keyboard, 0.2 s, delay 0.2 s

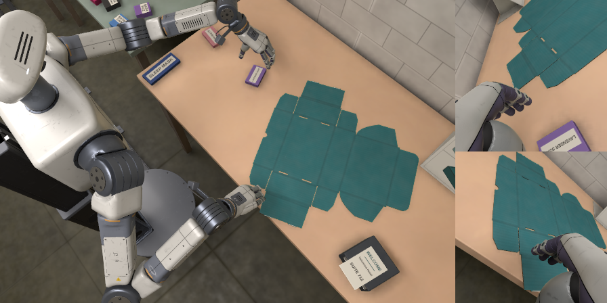R -35 1024 248, 0 100 0, 75 0 66, 96, tips 15 -12 123, 21 106 124, 4 106 125, -13 107 122, -28 104 102. L 27 1022 779, 0 100 0, -91 0 42, 96, tips 15 9 124, 21 -102 125, 4 -102 125, -13 -102 122, -28 -100 105. Camera 1933, -7 92 38, 100 7 0

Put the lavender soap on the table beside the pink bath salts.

R> f4 L> f4
